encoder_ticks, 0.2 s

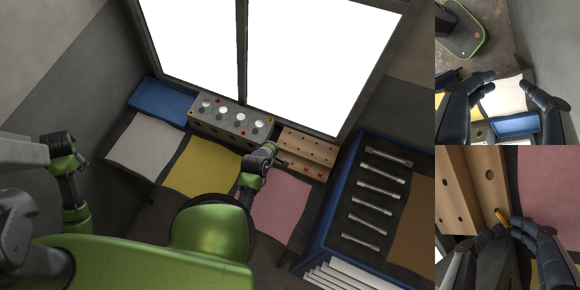R joints 21 -9 107 -19 -43 -159, 492 -418 32, 23 -19 -95, -78 54 -30, 10, tips 0 -15 145, 12 13 147, -12 12 147. L joints 0 4 131 -25 -102 -153, 468 269 214, 0 0 -100, 76 64 0, 40, tips 0 29 146, 12 -28 147, -12 -28 147. Torso joints 648. Base. Camera -28 -263 1247, 44 4 -90, -6 -100 -7
2287,1948,3263,1835,1560,236,10,0,-15,145,12,13,147,-12,12,147,2053,2097,3543,1766,892,309,40,0,29,146,12,-28,147,-12,-28,147,648,0,0,2048

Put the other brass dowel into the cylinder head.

2287,1949,3262,1836,1560,235,5,0,-11,145,12,14,147,-12,7,147,2053,2097,3542,1766,892,309,40,0,29,146,12,-28,147,-12,-28,147,648,0,0,2048
